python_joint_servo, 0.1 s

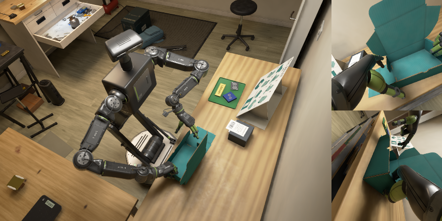R joints 48 82 -77 106 -36 20 65, 444 -311 892, 54 8 -83, 21 95 23, 2, tips 10 30 123, 24 46 124, 7 49 126, -10 44 55, -22 41 51. L joints 79 15 -95 119 31 -84 109, 413 -79 967, 10 -28 -95, -99 6 -12, 96, tips 36 14 120, 18 -121 116, 4 -93 125, -10 -38 58, -21 -38 54. Torso joints 452. Base. Camera 751 -705 2138, -36 49 -79, 87 47 -11
right.servo_j([0.836, 1.439, -1.351, 1.857, -0.629, 0.353, 1.130])
right.gripper.move(0.002)
right.move_thumb(0.010, 0.030, 0.123)
right.move_index(0.024, 0.046, 0.124)
right.move_middle(0.007, 0.049, 0.126)
right.move_ring(-0.010, 0.044, 0.055)
right.move_little(-0.022, 0.041, 0.051)
left.servo_j([1.379, 0.269, -1.655, 2.075, 0.539, -1.465, 1.897])
left.gripper.move(0.096)
left.move_thumb(0.036, 0.014, 0.120)
left.move_index(0.018, -0.121, 0.116)
left.move_middle(0.004, -0.093, 0.125)
left.move_ring(-0.010, -0.038, 0.058)
left.move_little(-0.021, -0.038, 0.054)
torso.move(0.452)
base.move(0.000, 0.000, 0.000)

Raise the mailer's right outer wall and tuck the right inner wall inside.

right.servo_j([0.815, 1.419, -1.355, 1.826, -0.607, 0.358, 1.097])
right.gripper.move(0.000)
right.move_thumb(0.018, 0.063, 0.108)
right.move_index(0.017, 0.029, 0.115)
right.move_middle(0.003, 0.028, 0.113)
right.move_ring(-0.010, 0.043, 0.056)
right.move_little(-0.021, 0.041, 0.050)
left.servo_j([1.406, 0.346, -1.671, 2.125, 0.572, -1.356, 1.758])
left.move_index(0.018, -0.121, 0.117)
left.move_middle(0.005, -0.093, 0.125)
left.move_little(-0.020, -0.038, 0.054)
